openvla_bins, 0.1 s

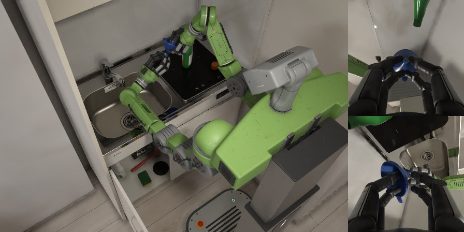R 0 -315 1490, -53 32 79, 7 94 -34, 19, tips 19 -17 147, 18 18 147, -18 18 146, -18 -19 146. L -46 -283 1529, 64 -76 5, -69 -55 48, 8, tips 19 11 146, 18 -13 146, -18 -7 146, -18 4 146. Camera 2004, -1 -59 -81

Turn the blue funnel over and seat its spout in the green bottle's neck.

128 128 128 128 128 128 21 128 129 128 128 127 128 128 127 128 128 128 128 128 128 128 128 128 128 0 128 128 128 128 128 128 128 128 128 128 128 128
